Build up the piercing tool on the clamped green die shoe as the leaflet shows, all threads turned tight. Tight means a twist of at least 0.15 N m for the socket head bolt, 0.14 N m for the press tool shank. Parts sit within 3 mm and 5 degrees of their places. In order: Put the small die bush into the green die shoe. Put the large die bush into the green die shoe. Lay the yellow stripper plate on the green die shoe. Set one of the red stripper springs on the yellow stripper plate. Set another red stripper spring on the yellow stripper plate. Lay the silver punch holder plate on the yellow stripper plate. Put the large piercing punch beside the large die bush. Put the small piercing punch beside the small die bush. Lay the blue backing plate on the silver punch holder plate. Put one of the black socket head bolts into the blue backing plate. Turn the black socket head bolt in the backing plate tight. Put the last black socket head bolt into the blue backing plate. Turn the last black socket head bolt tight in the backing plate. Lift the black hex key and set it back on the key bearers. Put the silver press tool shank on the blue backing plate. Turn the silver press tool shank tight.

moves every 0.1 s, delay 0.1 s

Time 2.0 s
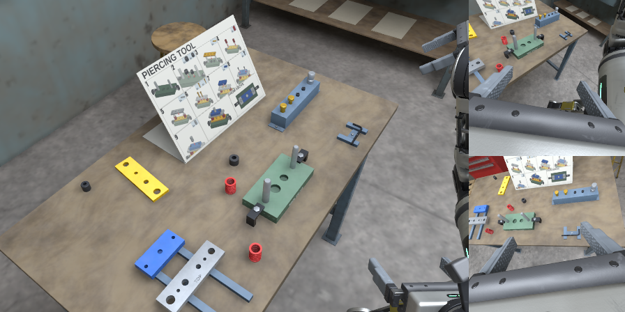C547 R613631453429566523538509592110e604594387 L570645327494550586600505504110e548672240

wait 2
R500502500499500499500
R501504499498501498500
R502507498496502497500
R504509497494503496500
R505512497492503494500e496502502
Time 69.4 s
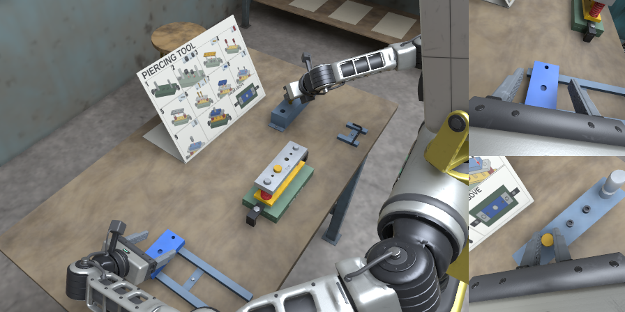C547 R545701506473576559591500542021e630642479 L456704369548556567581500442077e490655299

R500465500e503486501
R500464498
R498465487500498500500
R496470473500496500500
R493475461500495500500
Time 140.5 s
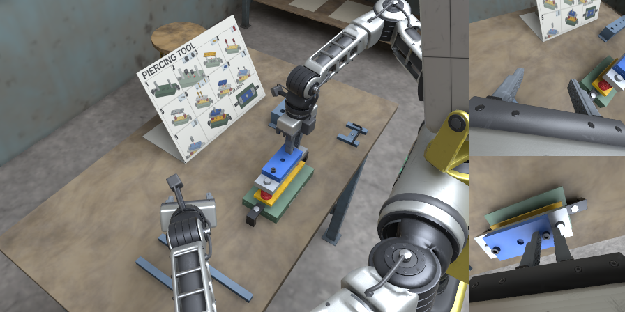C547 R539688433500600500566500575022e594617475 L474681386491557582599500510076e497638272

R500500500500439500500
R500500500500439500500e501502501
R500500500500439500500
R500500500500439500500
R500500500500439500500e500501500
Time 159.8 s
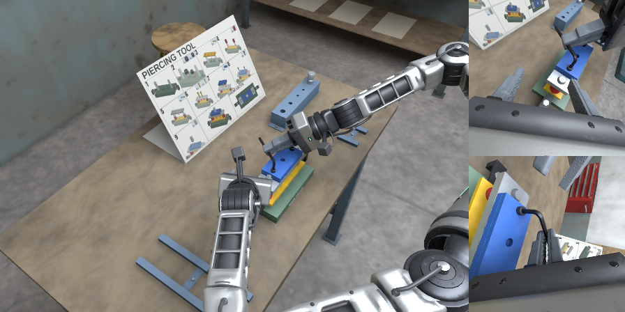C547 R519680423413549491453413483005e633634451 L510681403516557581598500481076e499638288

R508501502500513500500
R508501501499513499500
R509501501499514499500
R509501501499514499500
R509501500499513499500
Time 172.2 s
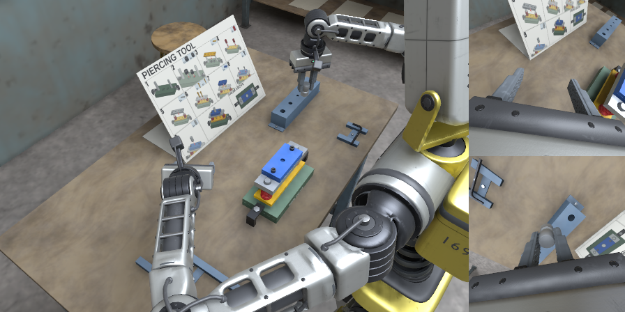C547 R553684491500600501406500466024e626640485 L475681412503557582600500496076e482638296

R483489450499455499500
R483489450500455500500
R483489449500455500500
R483490449500455500500e469494497
R483492449499457500500e468486496
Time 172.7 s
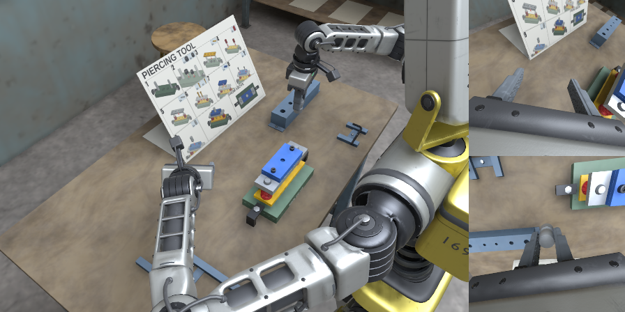C547 R545678464500600501462501407024e614639485 L475681412503557582600500496076e482638296

R483492449499459500500e466486494
R484493449500461500500e463492491
R483494449500463500500
R483497449500466500500
R484501451499470500500e463493483
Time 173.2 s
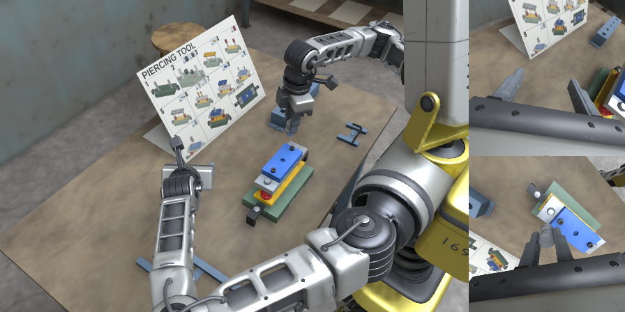C547 R536675437500600501534501406024e594634481 L475681412503557582600500496076e482638296

R488510463499477500500e473491486
R492516477500486500500
R497513490500494501500
R499504497499498501500
hold
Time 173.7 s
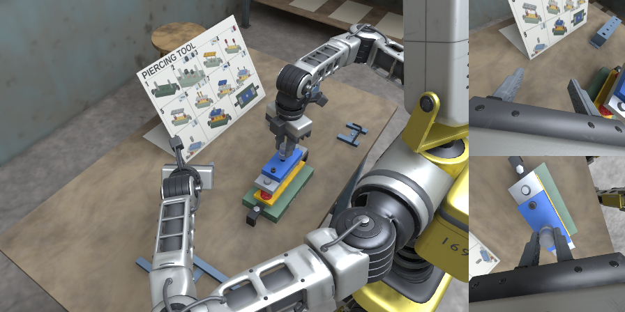C547 R531680423500600500561500421024e581633474 L475681412503557582600500496076e482638296

hold
R500502501
R501504501
R501506501
R500506501500504500500
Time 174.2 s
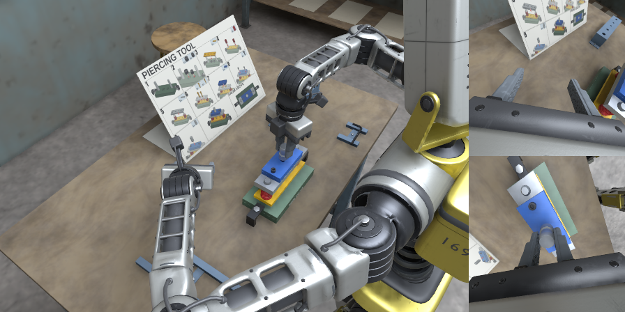C547 R532681423500600500561500421024e582634474 L475681412503557582600500496076e482638296

R500503500500525500500
R501501501500548499500
R501501501500559499500
R501501501500561499500
R501501501500561499500
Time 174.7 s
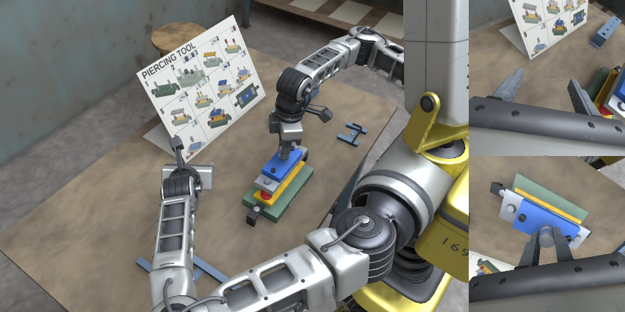C547 R531682423499600500508500400024e582635474 L475681412503557582600500496076e482638296

R501501500500561499500
R501501500500561499500
R501501500500561500500
R501501500500561500500
R501501500499561500500
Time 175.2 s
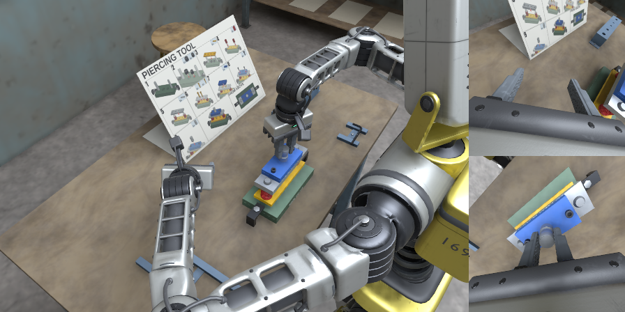C547 R531682423500600500408500460024e582635474 L475681412503557582600500496076e482638296

R501501500499561500500
R501501500500561500500
R500501500500561500500
R500501500500561500500
R500501500500561500500
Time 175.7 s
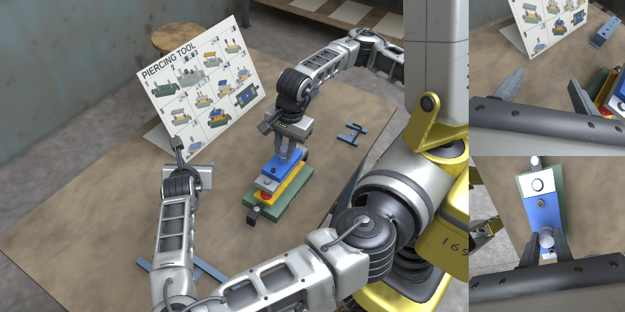C547 R532683423500600500417500556024e582636474 L475681412503557582600500496076e482638296

R500501500500561500500
R500501500500561500500
R500500501500561500500
R500500501500561500500
R500500501500561500500
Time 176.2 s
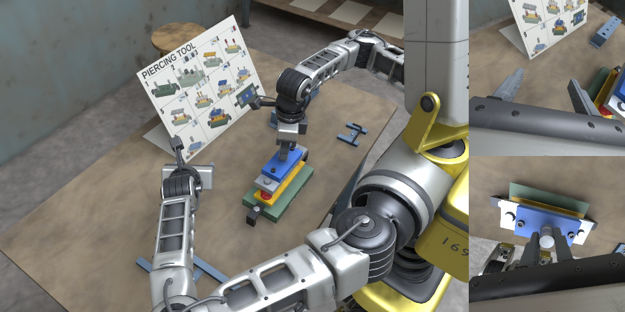C547 R532683423500600500525500597024e581637474 L475681412503557582600500496076e482638296

R500500501500561500500
R500500501500561500500
R500500501500561500500
R501500501500561500500
R501500501500562500500
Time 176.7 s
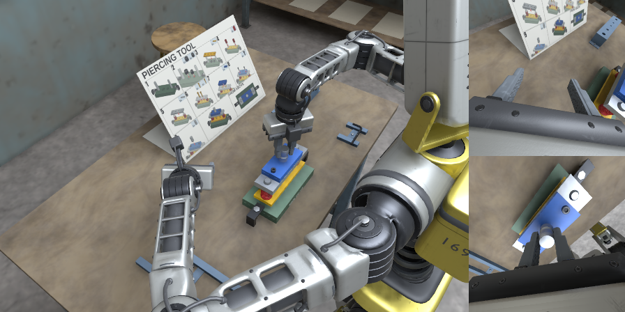C547 R531683423500600500598500520024e581638474 L475681412503557582600500496076e482638296

R501500501500557500500
R500500501500536500500
R500500501500514500500
hold
hold
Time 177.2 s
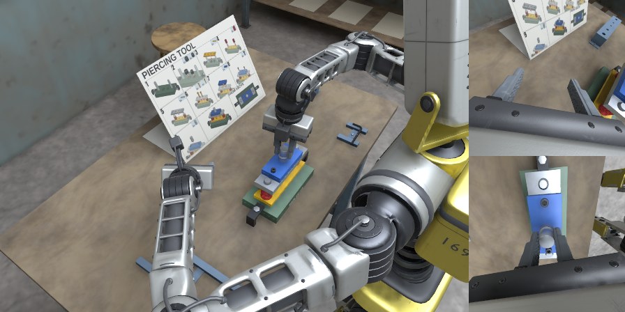C547 R531683423500600500589500455024e581638474 L475681412503557582600500496076e482638296

R501500501500500500510
R501500501500500500509
hold
hold
R499500500500495500500e500497500
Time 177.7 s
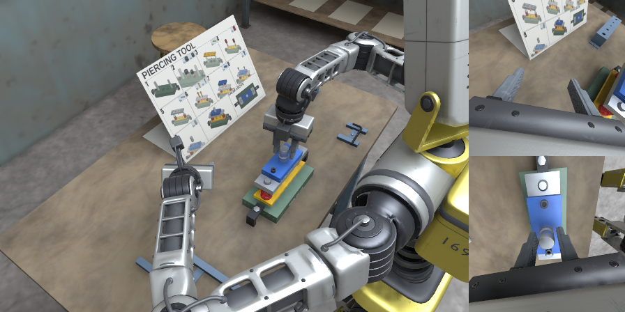C547 R532683423500600500589500455033e582638474 L475681412503557582600500496076e482638296

R499500500500474500500e501497501
R500500500500452500500
R500501500500442500500
R500500500500440500500
R500500500500439500500
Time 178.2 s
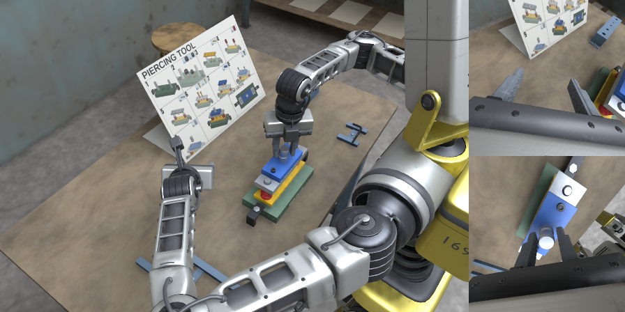C547 R532683423500600500599500511033e582637474 L475681412503557582600500496076e482638296

R500500500500439500500
R500500500500439500500
R500500500500439500500
R500500500499439500500
R500500500499439500500
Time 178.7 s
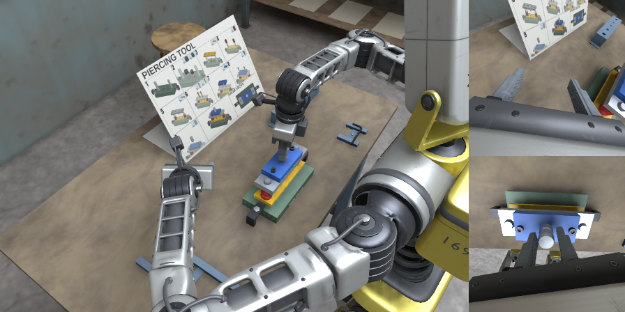C547 R532683423500600500523500597033e581637474 L475681412503557582600500496076e482638296

R500500500500439500500
R500500500500439501500
R500500500500439500500
R500500500500439500500
R500500500500439500500
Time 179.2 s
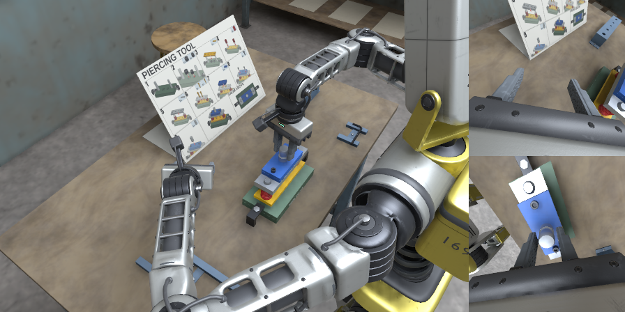C547 R532683423500600500422500563033e582636474 L475681412503557582600500496076e482638296

R500500500500439500500
R500500500500439500500
R500500500500439500500
R500500500500439500500
R500500500500439500500
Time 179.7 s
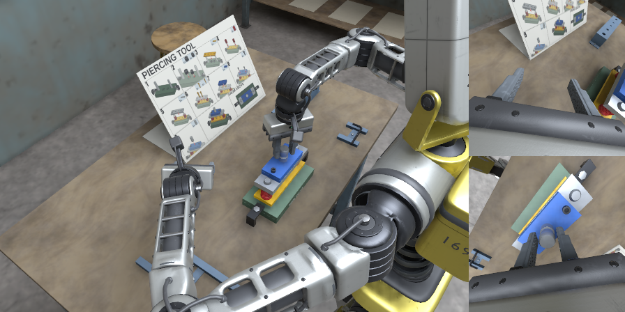C547 R532683423500600500410500457033e582636474 L475681412503557582600500496076e482638296

R500500500500439500500
R500500500500439500500
R500500500500439500500
R500500500500439500500
R500500500500439500500
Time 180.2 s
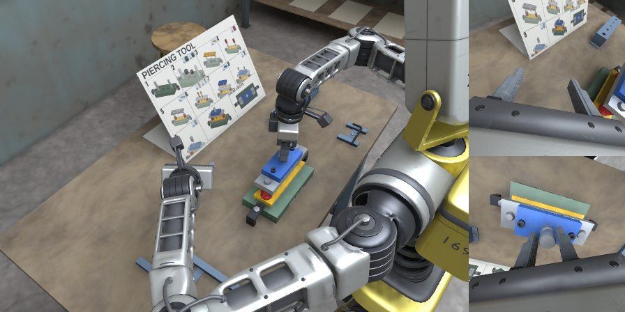C547 R532683423500600500499500400033e582635474 L475681412503557582600500496076e482638296

R500500500500443500467
R500500500500464500500
R500500500500486500500
R500500500500498500500
R500500500500505500500
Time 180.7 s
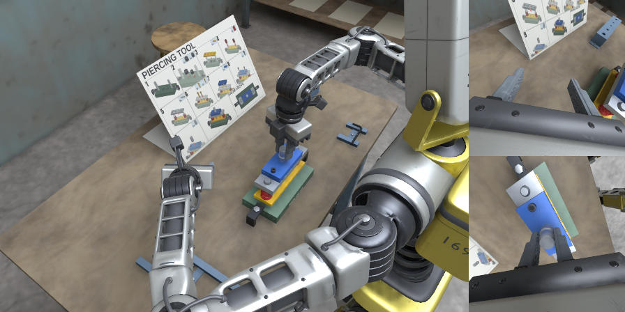C547 R532683423500600500561500421024e582635474 L475681412503557582600500496076e482638296

R500500500500525500500
R500500500500547500500
R500500500500559500500
R500500500500561500500
R500500500500561500500
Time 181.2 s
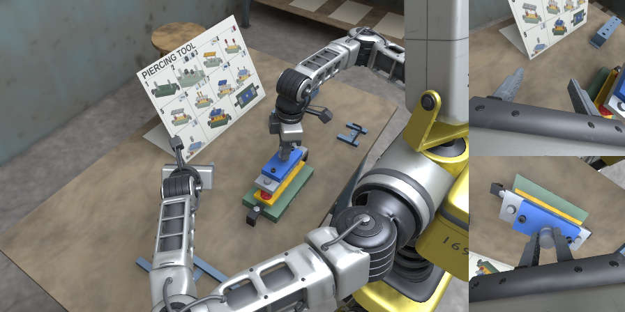C547 R532683423500600500496500400024e582635474 L475681412503557582600500496076e482638296

R500500501500561500500
R500500501500561500500e501497501
R500500501500561500500
R500500501500561500500
R500500501500561500500
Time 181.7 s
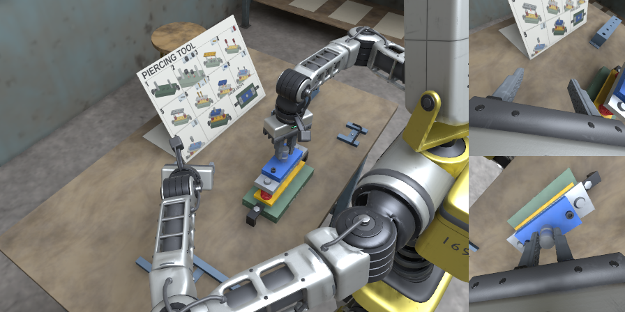C547 R532683423500600500409500459024e582635474 L475681412503557582600500496076e482638296

R500500501500561500500
R501500501500562500500
R501500501500562500500
R501500501500561500500
R501500501500561500500
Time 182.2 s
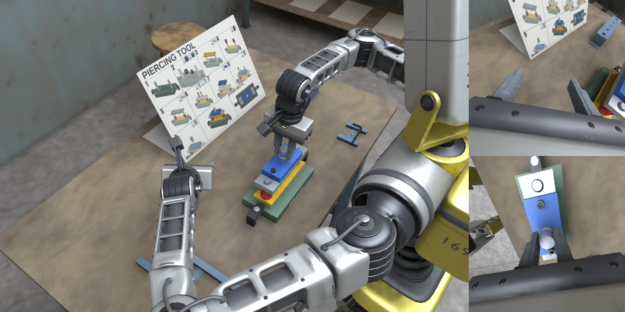C547 R531683423500600500424500565024e581636474 L475681412503557582600500496076e482638296

R501500501500561500500
R501500501500561500500
R501500501500561500500
R501500501500561500500
R501500500500561500500
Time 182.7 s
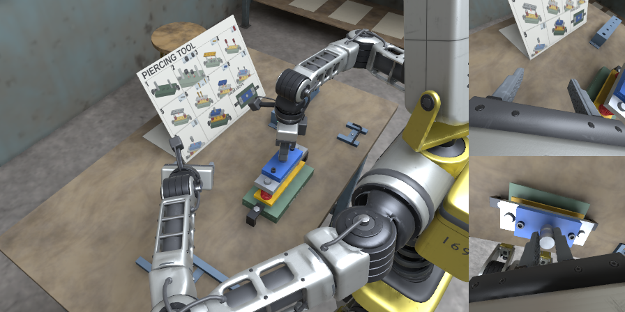C547 R531683423500600500525500597024e581637474 L475681412503557582600500496076e482638296

R501500500500561500500
R501500500500561500500
R501500500500561500500
R501500500500561500500
R501500500500561500500e501499501
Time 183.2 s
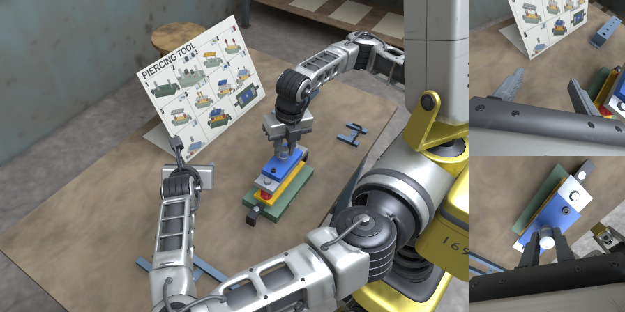C547 R531683423500600500598500519024e582638474 L475681412503557582600500496076e482638296

R501500500500557500500
R500500500500536500500
R500500500500514500500
hold
hold
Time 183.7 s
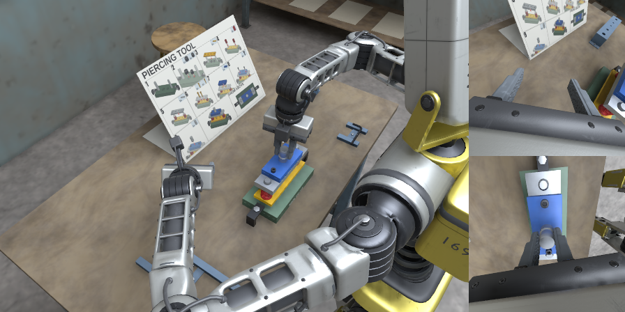C547 R532683423500600500589500455024e582638474 L475681412503557582600500496076e482638296

R500500500500500500510
R500500500500500500509
hold
hold
R500500500500495500500
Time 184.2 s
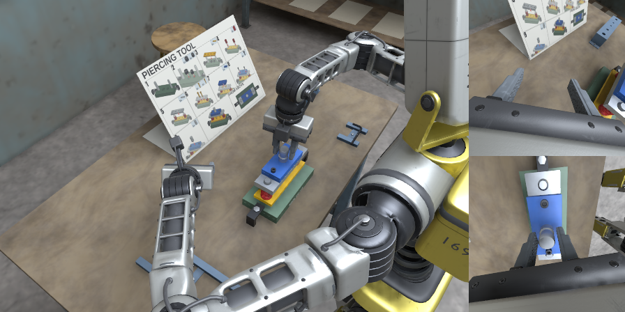C547 R532683423500600500589500455033e582638474 L475681412503557582600500496076e482638296

R500500500500475500500
R500500500500453500500
R500500500500441500500
R500499500500439500500
R500499500500439500500
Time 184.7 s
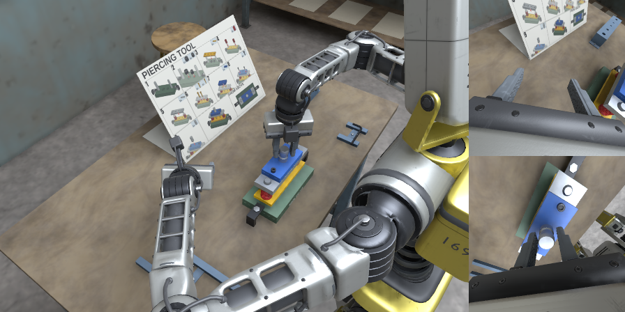C547 R532683423500600500598500522033e582638474 L475681412503557582600500496076e482638296

R500500500500439500500
R500501500500439500500
R500500500500439500500
R500500500500439500500
R500500500500439500500
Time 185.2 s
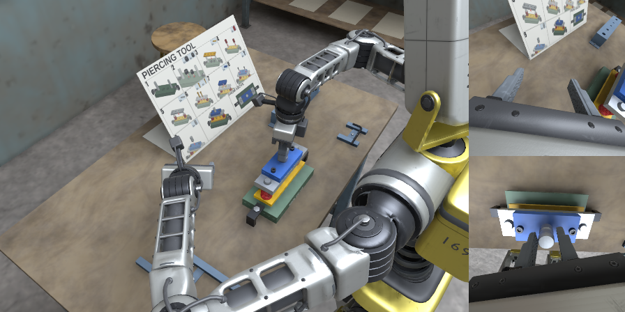C547 R532683423500600500533500594033e581637474 L475681412503557582600500496076e482638296

R500500500500439500500
R500500500499439500500
R500500500499439500500
R500500500500439500500
R500500500500439500500
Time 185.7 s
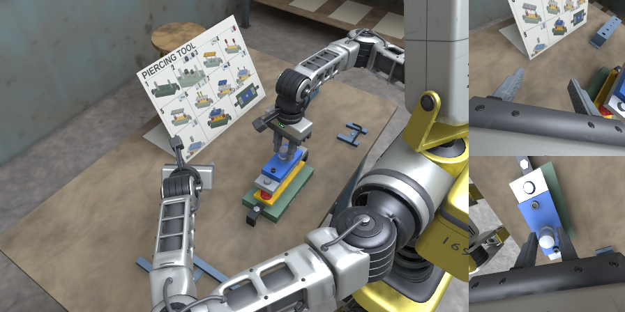C547 R532683423500600500430500571033e582637474 L475681412503557582600500496076e482638296

R500500500500439500500
R500500500500439500500
R500500500500439500500
R500500500500439500500
R500500500500439500500
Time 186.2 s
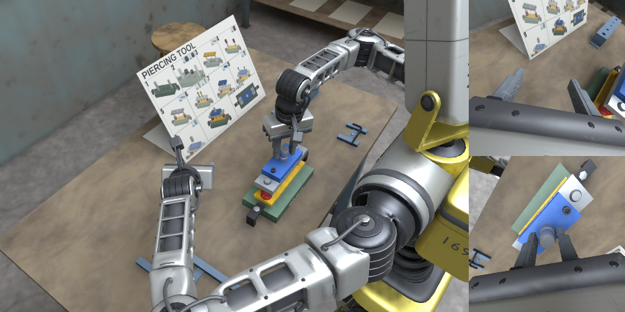C547 R532683423500600500410500457033e582636474 L475681412503557582600500496076e482638296

R500500500500439500500
R500500500500439500500
R500500500500439500500
R500500500500439500500
R500500500500439500500
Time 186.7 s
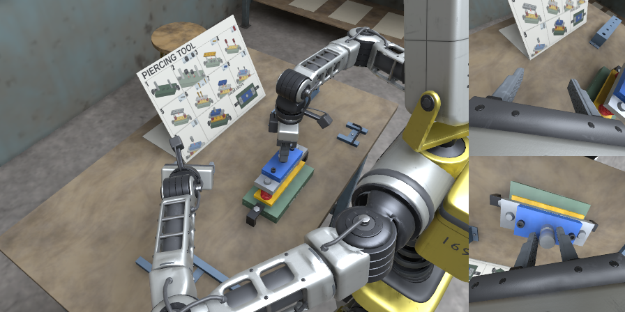C547 R532683423500600500500500400033e582636474 L475681412503557582600500496076e482638296

R500500500500443500467
R500500500500464500500
R500500500500487500500
hold
R500500500500504500500
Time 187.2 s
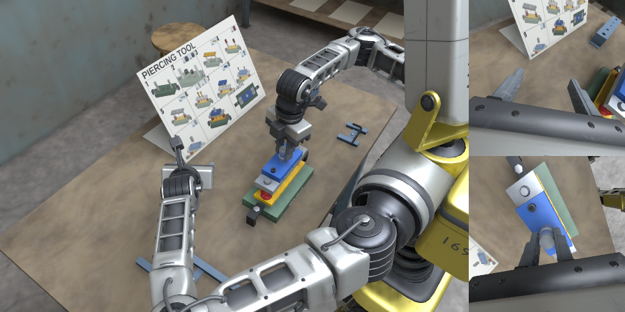C547 R532683423500600500561500421024e582635474 L475681412503557582600500496076e482638296

R500500500500525500500
R500500500500548500500
R500500500500559500500
R500500500500560500500e501497501
R500500500500561500500
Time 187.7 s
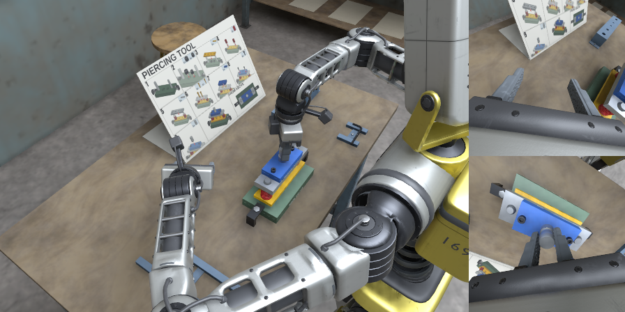C547 R532683423500600500508500400024e582636474 L475681412503557582600500496076e482638296

R500500501500561500500
R500500501500561500500
R500500501500561500500
R500500501500561500500
R500500501500561500500
